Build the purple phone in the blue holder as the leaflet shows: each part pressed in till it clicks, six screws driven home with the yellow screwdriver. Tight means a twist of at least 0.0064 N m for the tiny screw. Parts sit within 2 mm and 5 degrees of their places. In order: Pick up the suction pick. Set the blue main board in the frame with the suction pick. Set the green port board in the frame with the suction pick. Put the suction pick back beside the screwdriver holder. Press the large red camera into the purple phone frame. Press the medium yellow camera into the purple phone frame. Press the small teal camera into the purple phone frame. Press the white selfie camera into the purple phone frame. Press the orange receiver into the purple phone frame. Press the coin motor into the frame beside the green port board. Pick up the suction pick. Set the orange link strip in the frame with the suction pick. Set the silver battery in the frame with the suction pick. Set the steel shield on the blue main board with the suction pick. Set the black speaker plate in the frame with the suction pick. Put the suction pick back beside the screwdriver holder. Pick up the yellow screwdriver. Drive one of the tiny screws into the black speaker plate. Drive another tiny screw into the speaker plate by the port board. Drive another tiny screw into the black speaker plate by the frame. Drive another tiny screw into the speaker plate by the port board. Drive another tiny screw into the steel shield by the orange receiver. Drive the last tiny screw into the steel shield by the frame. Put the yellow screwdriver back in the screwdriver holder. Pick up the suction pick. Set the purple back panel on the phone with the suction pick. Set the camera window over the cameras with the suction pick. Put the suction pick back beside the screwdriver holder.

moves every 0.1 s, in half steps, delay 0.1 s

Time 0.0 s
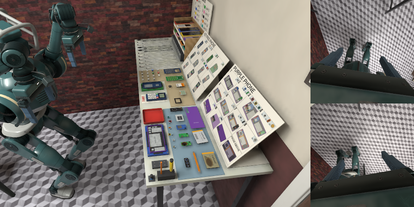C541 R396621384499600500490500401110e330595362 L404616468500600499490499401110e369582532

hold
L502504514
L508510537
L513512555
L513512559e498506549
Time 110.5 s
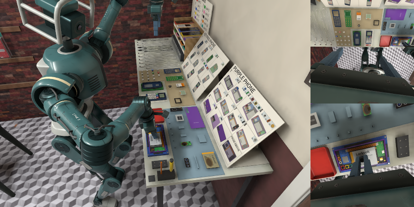C541 R495686406524597503511501401011e456614336 L499597507500600499489499401110e449567557

hold
hold
R502504500
R502506500
R500508500
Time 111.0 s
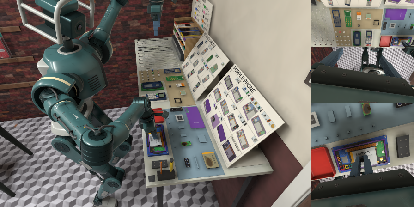C541 R495687406524597503511501401011e456614336 L499597507500600499489499401110e448567557

R500506500
R500506500500502500500
R500506500
hold
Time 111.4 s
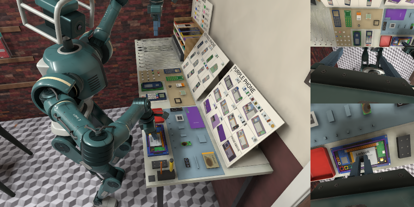C541 R495688406524597503510501400011e456615336 L499597507500600499489499401110e449567557

hold
hold
R500508498512500502500
R499508496527500504500
R499510494539500506500e442518456
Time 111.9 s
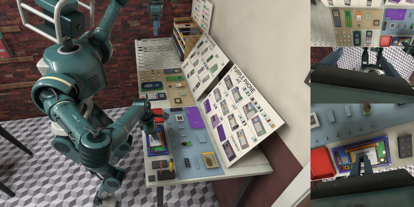C541 R495688406524597509510507401011e455615335 L499597507500600499489499401110e449567557

R499510494541500506500e443518458
R499516494527500504500
R499520496511500502500
hold
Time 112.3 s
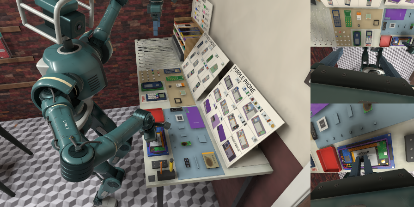C541 R495688405522592532510530405011e443618327 L499597507500600499489499401110e448567557

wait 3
R500516498
R500514498
hold
hold
R498502498
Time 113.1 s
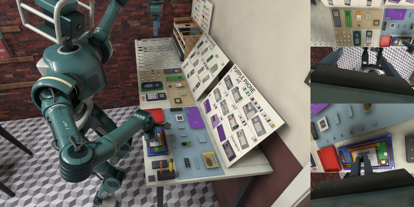C541 R495688405522592532510531405011e443618327 L499597507500600499489499401110e449567557

R500492500
R505482505494502501500
R513478516488500498500
R531484540484500499500
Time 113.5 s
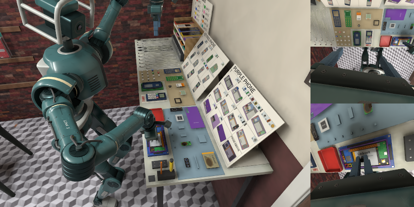C541 R496685406522594528510526404011e447617329 L499597506500600499489499401110e449567557

R550490561484500499500
R568496582484500499500e598484592
R578498595483500497500e599486614
R583498600483500497500e589490628
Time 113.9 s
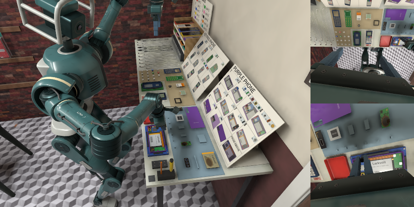C541 R510684422522596515510514401011e467614348 L499597506500600499489499401110e449567557

R583500600483500497500
R573502590485500496500
R558506572488500498500
R540512546491500497500
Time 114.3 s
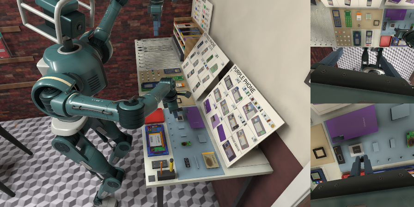C541 R525684441523597505510502401011e479614374 L499597507500600499489499401110e449567557

R522516525
R509512507
hold
hold
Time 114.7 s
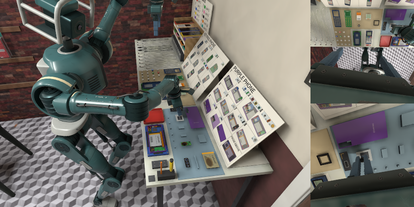C541 R528686444524597503510501400011e480615379 L499597506500600499489499401110e449567557

R500500500
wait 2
R500508500
R500516498
R500518498
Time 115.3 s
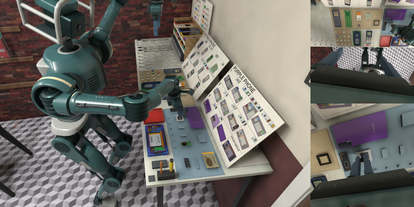C541 R528688444524597503510501401011e480616379 L499597507500600499489499401110e449567557

R502514498
R500512500
R500510500
hold
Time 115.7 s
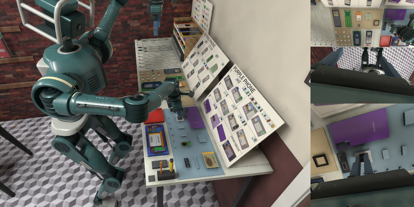C541 R528690444524597503510501401011e480617379 L499597506500600499489499401110e449567557

hold
R500496500
R498486500
R495476497
R484474490
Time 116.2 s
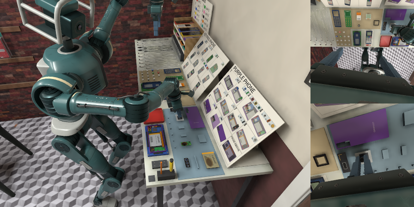C541 R528688444524597503510501401011e480616378 L499597507500600499489499401110e449567557

R459476472
R432482454
R409492438
R398498431
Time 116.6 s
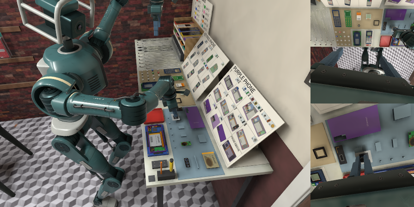C541 R517684437525597503510501401011e476612365 L499597507500600499489499401110e449567557

R403504434
R416506442
R441512461
R466516477
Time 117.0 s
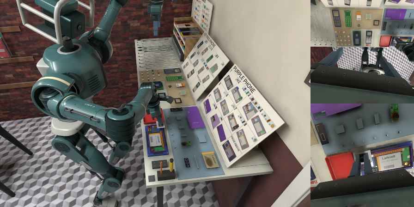C541 R498684424525597503510501401011e469611351 L499597506500600499489499401110e449567557

R485512492
R496504499
hold
hold
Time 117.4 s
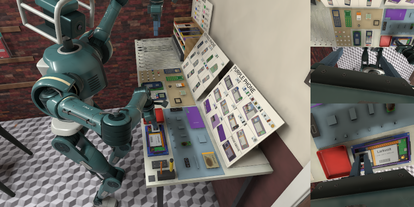C541 R495686422524597503510501400011e468611350 L499597507500600499489499401110e449567557

hold
R499504496498500500500
R499506494496502499500
R499508496
hold
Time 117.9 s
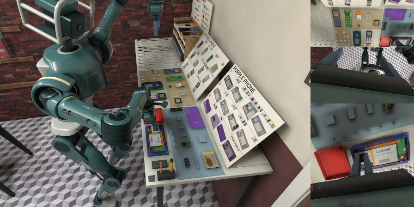C541 R495687422525597501509499400011e468612351 L499597507500600499489499401110e449567557

R500504502
hold
R500504502
R500504500
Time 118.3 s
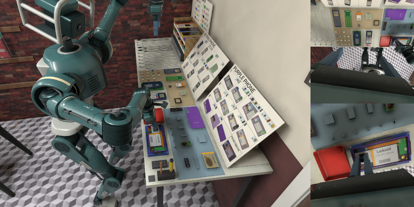C541 R495688422525597501509499400011e469612351 L499597507500600499489499401110e449567557

hold
hold
hold
R500504498512500502500
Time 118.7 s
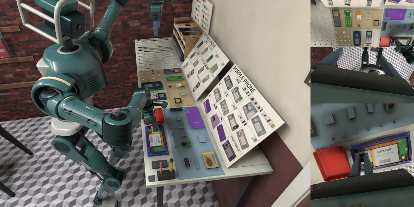C541 R495688422525597501509499400011e469612351 L499597507500600499489499401110e449567557

R499504496527500504500e466512451
R499506494539500504500
R499508494541500506500
R499510496527500504500
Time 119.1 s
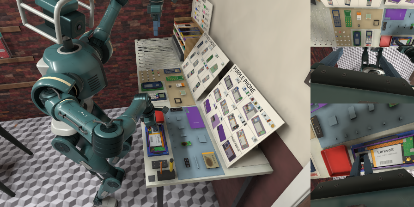C541 R495688421523594525509524403011e459616339 L499597507500600499489499401110e449567557

R500510498511500502500
hold
hold
R500512498
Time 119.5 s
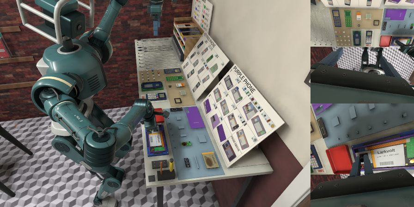C541 R495688421522593530509529405011e457617337 L499597507500600499489499401110e449567557

hold
R500508498
R500506498
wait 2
R500498500
R500490500
R505484507494500501500
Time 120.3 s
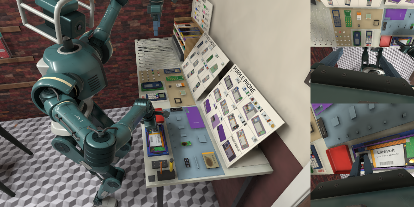C541 R495688421522593530509528405011e457617337 L499597507500600499489499401110e449567557

R513482516489500498500
R528484538486500498500
R546490560484500499500
R562494581484500499500e574486610
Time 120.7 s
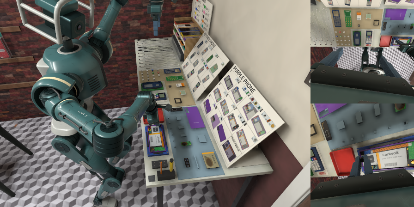C541 R499684427522595522509520403011e463614343 L499597506500600499489499401110e449567557

R572498598485498496500e568486623
R577498603485498496500e558494633
R577500601484498499500
R567502589486500498500
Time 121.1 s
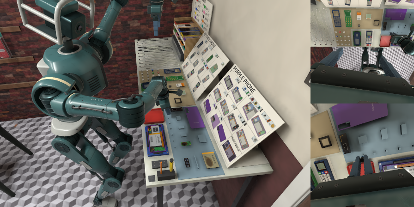C541 R515684447523597511510508401011e477612369 L499597507500600499489499401110e449567556

R554508572488500498500
R536512547
R520514523498498498500
R509512507
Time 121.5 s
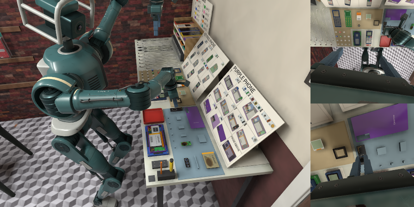C541 R524685460523597503510501401011e481615391 L499597507500600499489499401110e448567556

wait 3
R500500500
hold
hold
R500508502
R500516502
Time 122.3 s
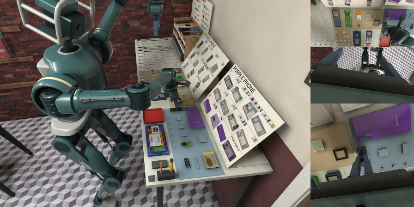C541 R525687461524597503511501401011e482616393 L499597507500600499489499401110e449567556

R500518502500502500500
R500514500
R500512500
R500510498
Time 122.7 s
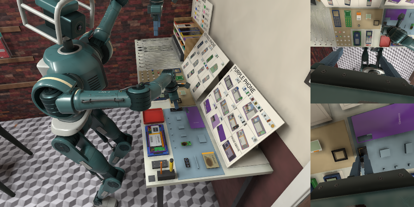C541 R525690461524597503510501401011e482617394 L499597507500600499489499401110e449567556

hold
hold
R500498500
R500486498
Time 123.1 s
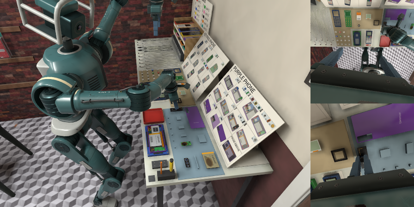C541 R525690461524597503510501401011e482618394 L499597507500600499489499401110e448567556

R496474490
R490470475
R476476441
R465484404
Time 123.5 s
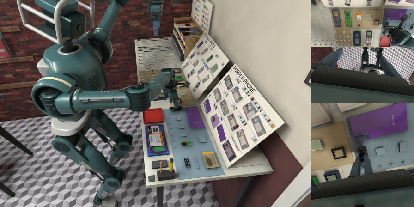C541 R523685455524597503510501401011e481614386 L499597507500600499489499401110e449567556

R455494384
R452500378
R450502376
R450500376
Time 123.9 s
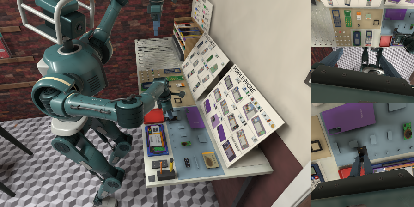C541 R513684430524597504510501401011e474610361 L499597507500600499489499401110e449567556

R452500376e432490389
R452502376e423488399
R453504380e414496404
R454506390
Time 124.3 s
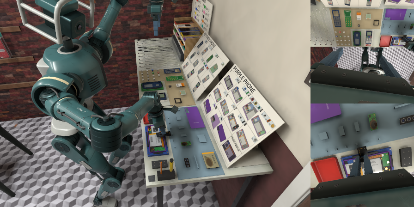C541 R504684407524597504510501401011e462608343 L499597506500600499489499401110e449567557

R466510416
R480514453
R493512481
R499506494
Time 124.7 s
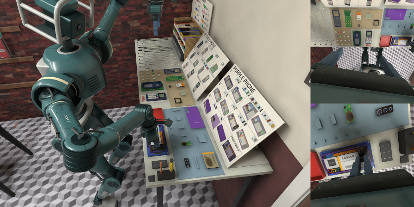C541 R497686392524597504510501401011e447610330 L499597506500600499489499401110e449567557

hold
hold
hold
R503502504494500501500
R503506506490500504500
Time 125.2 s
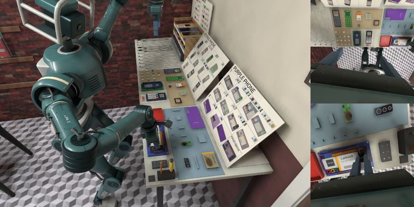C541 R497686392524597503510501401011e448611330 L499597507500600499489499401110e449567557

R503508504492500503500
R500506500
R498504498
R497504496
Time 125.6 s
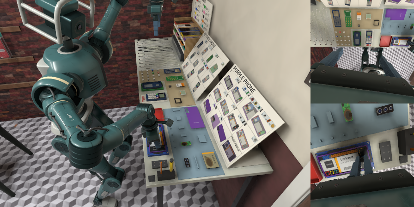C541 R498688393522597499510496401011e450610332 L499597507500600499489499401110e449567557

hold
R500504498
hold
hold
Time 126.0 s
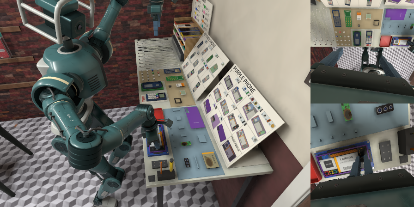C541 R498688393522597499510497401011e450611331 L499597507500600499489499401110e449567557

R500504498
hold
hold
R500504498512500502500
R499506496527500504500
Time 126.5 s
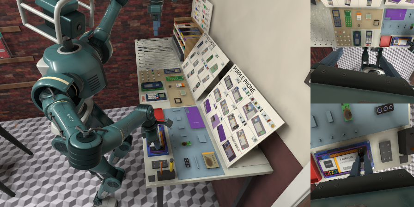C541 R498688393522597500510497401011e448611330 L499597507500600499489499401110e449567557

R499506494537502506500
R501506494539502506500
R501508494527500504500
R501510496510500500500
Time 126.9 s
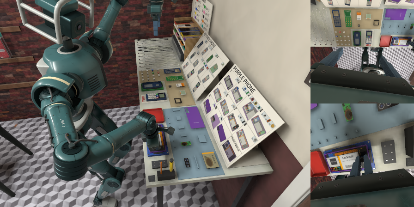C541 R498688392519595525509524403011e439615324 L499597507500600499489499401110e449567557

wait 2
R500510498
hold
R500508498
R500506498
R500504498
hold
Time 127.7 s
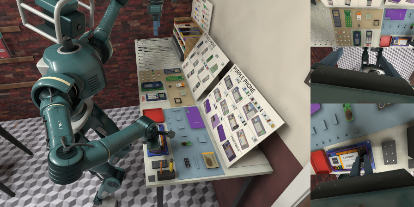C541 R498688392519594527510526404011e438615324 L499597507500600499489499401110e449567557

hold
R500498500
R500490498498500500500
R499480492494500499500
R497476480485500496500
R492482451481500497500
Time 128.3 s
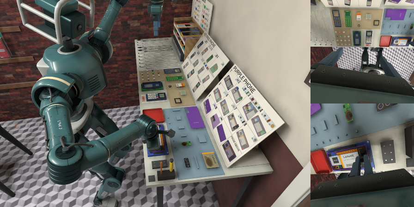C541 R498685390520595524510522403011e437614324 L499597506500600499489499401110e449567557

R487490417479500497500e450490478
R480496390479500495500e429498473
R479502382479500495500
R481520392484500499500
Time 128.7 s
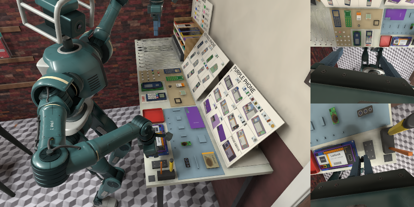C541 R494683372523597510510507401011e424614319 L499597506500600499489499401110e449567557

R486534415488500500500
R492540453
R497536482
R500524498
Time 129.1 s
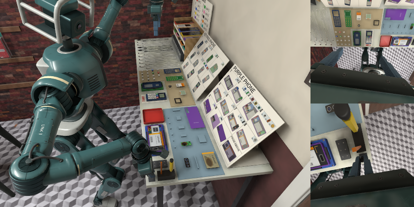C541 R492690357523597503510501401011e418616317 L499597506500600499489499401110e449567557

R500516500
hold
hold
hold
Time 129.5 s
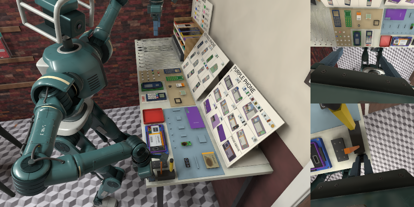C541 R492692357524597503510500401011e418617318 L499597507500600499489499401110e449567557

R500500500
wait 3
R502500500500500500515
hold
R500500500
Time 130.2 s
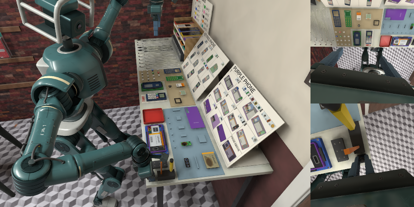C541 R492692357523597503510500401024e418617318 L499597507500600499489499401110e449567557

hold
hold
hold
R500482500
R500462500
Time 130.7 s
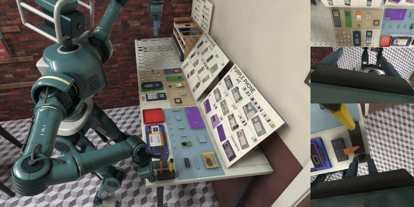C541 R492692357524597503510500401026e418617318 L499597507500600499489499401110e449567557

R500456502500504502500
R500458502503512506500
R500436502504524512500
R504410499504532515506
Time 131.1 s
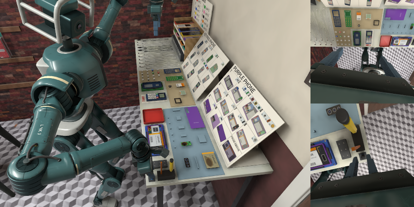C541 R492682357521598503504502400026e418614317 L499597507500600499489499401110e449567557

R516392501503538520500
R535396505503540520500e560454519
R566432508501540520500
R586474509501538518500
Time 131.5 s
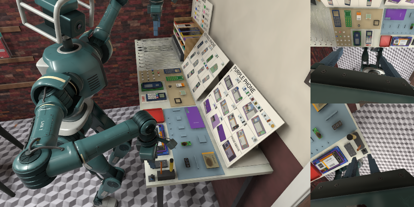C541 R495663357510600501480503402032e425609320 L499597506500600499489499401110e449567557

R574502508500528514500
R545510505499516506500
R520506501498506502500
hold
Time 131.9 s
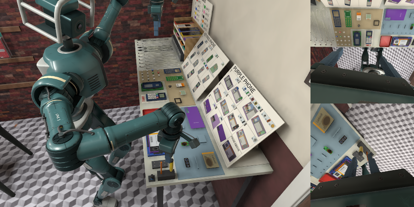C541 R510661359499600501459500409032e443604328 L499597507500600499489499401110e449567557

hold
hold
hold
R502516500500502500500
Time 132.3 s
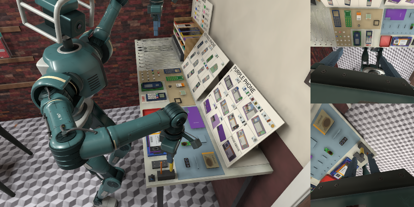C541 R510661359499600500460500409032e443604328 L499597507500600499489499401110e449567557

R502534502
R502558502500502500500
R500572502
R500566500
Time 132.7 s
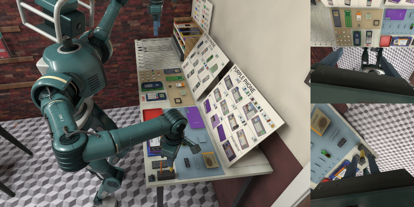C541 R511672359499600500458500409032e444608328 L499597507500600499489499401110e449567557

R500544500
R500520500e500500500
hold
hold
